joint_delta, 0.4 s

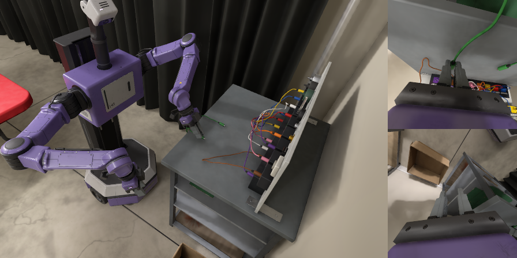R joints 106 67 81 101 -51 -93 16, 543 -296 832, 20 21 -96, -72 70 0, 27. L joints 125 28 61 108 -82 -75 108, 570 78 851, 62 3 -79, -5 100 0, 12. Torso joints 549. Base. Camera 923 -604 1674, -35 60 -72, 82 57 8

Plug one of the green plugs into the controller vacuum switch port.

R496493499489500502495500 L494497500491500503493488 B511500500
